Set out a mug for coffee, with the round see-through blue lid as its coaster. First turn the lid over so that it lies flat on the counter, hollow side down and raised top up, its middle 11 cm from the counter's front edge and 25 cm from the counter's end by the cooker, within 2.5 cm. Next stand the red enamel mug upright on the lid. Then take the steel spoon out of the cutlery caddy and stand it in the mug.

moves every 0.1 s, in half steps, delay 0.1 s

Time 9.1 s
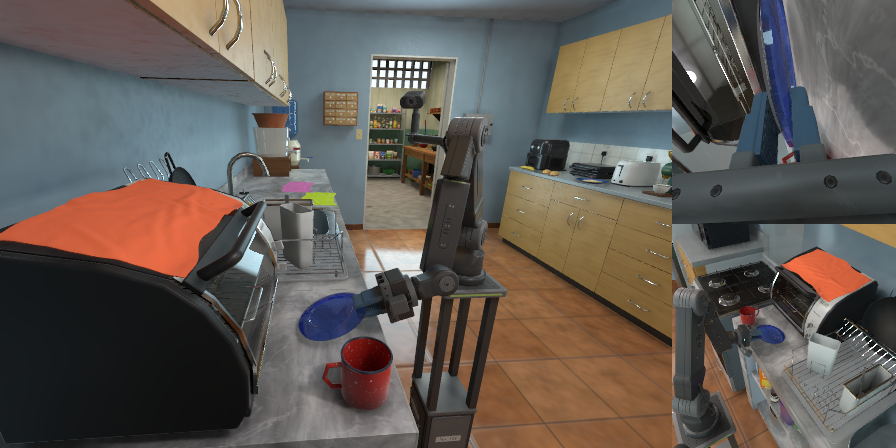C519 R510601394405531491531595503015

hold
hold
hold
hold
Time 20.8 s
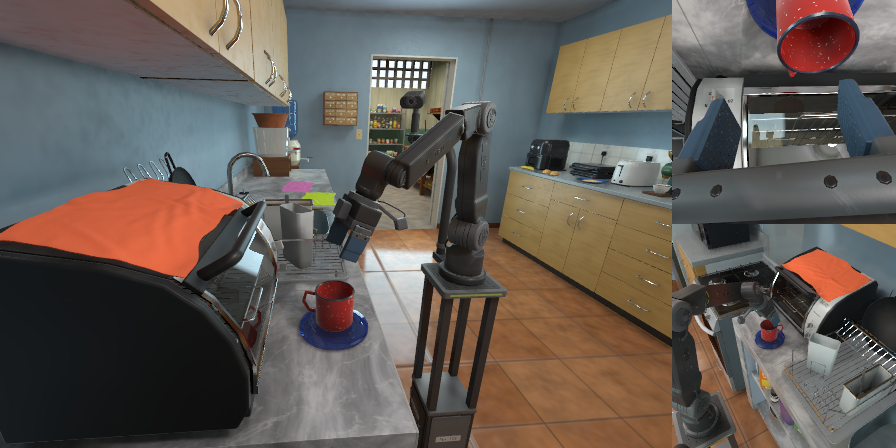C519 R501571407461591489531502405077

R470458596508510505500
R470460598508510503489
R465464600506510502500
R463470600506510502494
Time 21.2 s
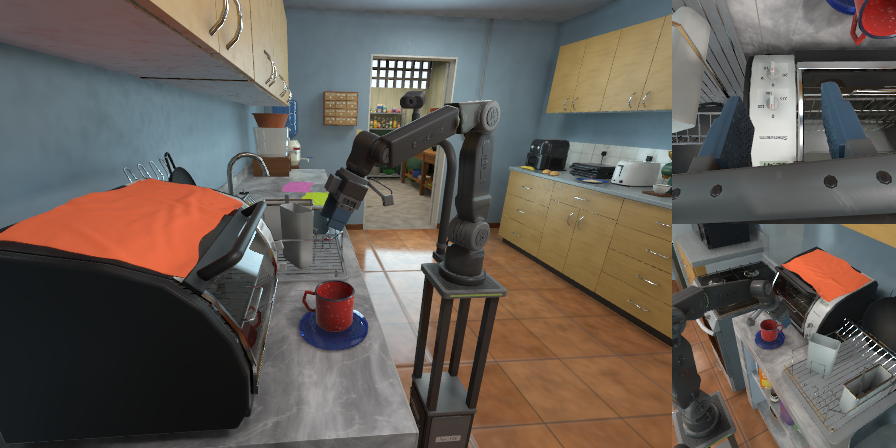C519 R495562427458591497524508403053

R462478598506508502500
R460484594506508502496
R458490591506508502500
R458492591506506502496
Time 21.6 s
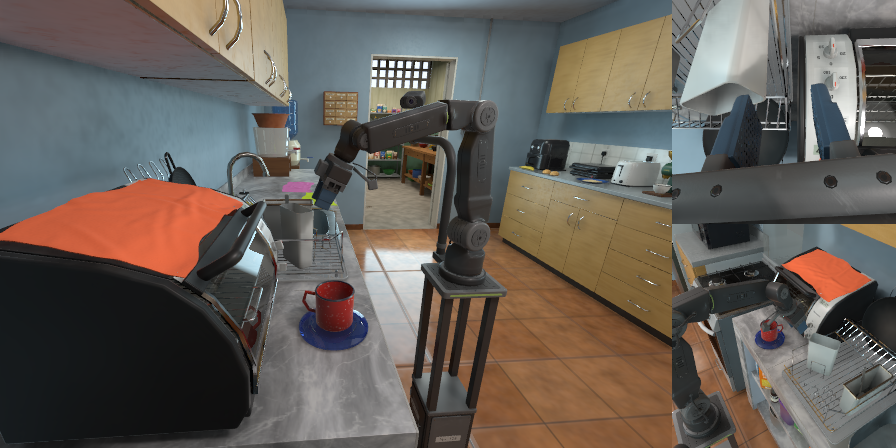C519 R487557447457590503518511402043

R456496593504506502500
R452500595504506502496
R450504597504506502500
R452504597504504502497
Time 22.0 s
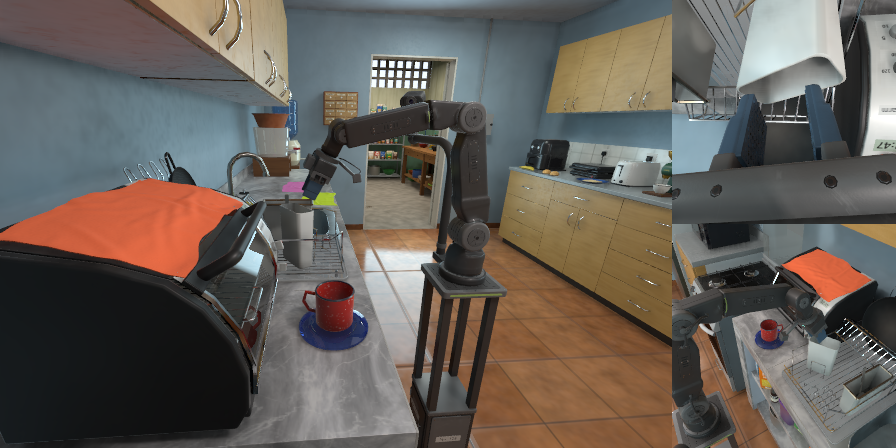C519 R478556467456589507514514402035

R452504595504504502500
R452506593504504502500
R454510593504504502500
R456514591
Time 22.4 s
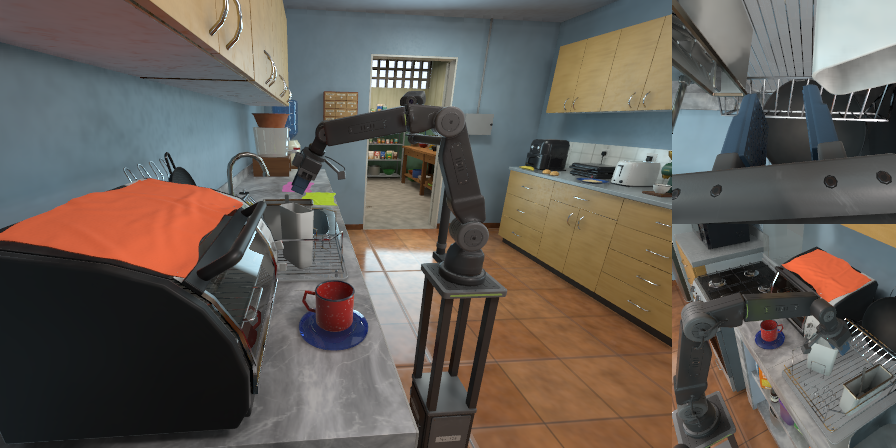C519 R468557487455589510511517402032

R463516578502502500500
R472518560502502500497
R484512533
hold
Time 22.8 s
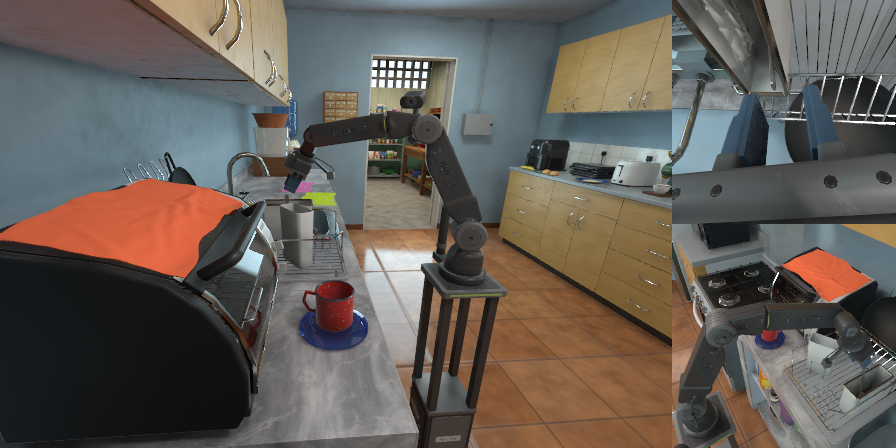C519 R460560503455589512509518402032

hold
hold
R500500500
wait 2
R492514501
R486530503500500500497
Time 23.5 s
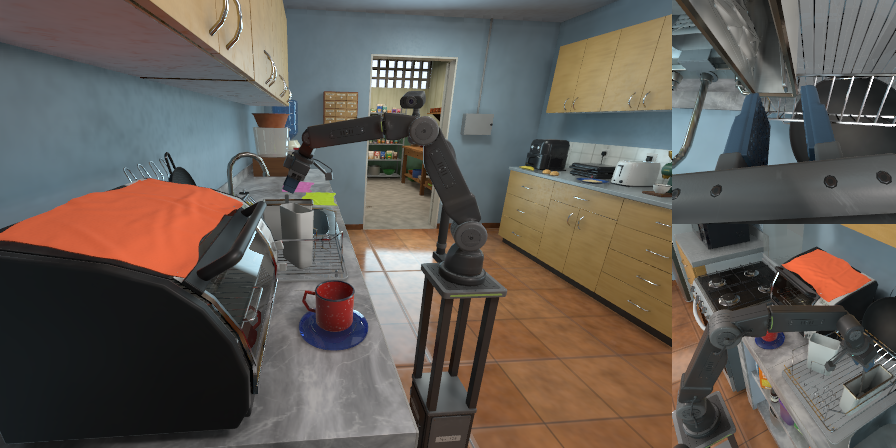C519 R459561505455588512509518402029

R482538505
R482536505
R486528505
R490518503
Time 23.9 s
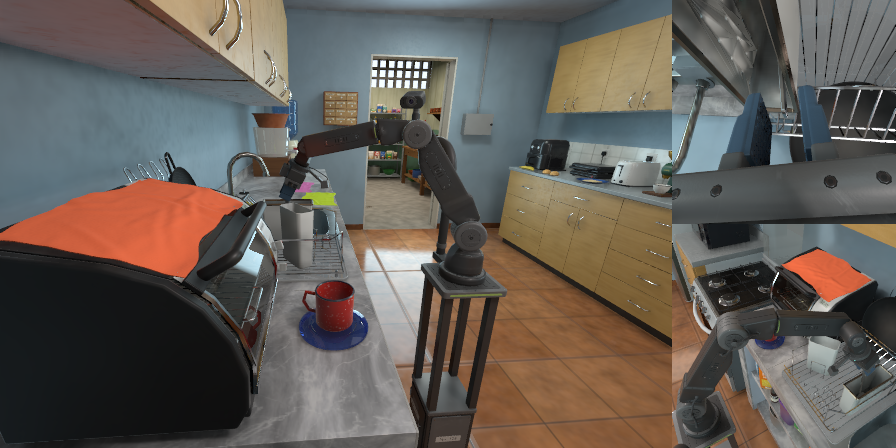C519 R456568506455588512509518402026

hold
hold
hold
R500500500500500500474
hold
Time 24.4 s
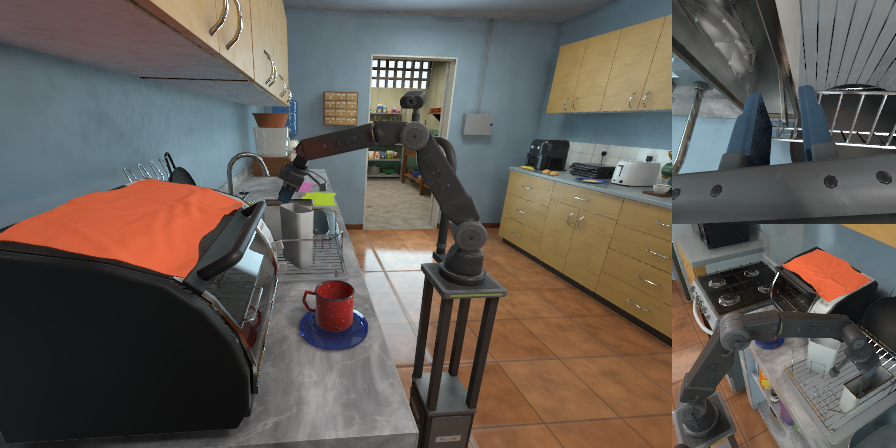C519 R455570506455588512509518402026

hold
hold
hold
hold
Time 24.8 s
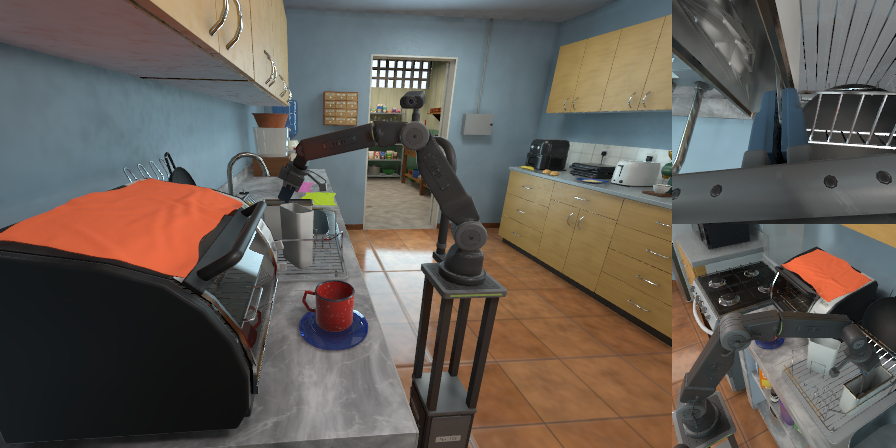C519 R455570506455588512509518402003

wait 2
R500482500
R500460500
R500432500
R500414500
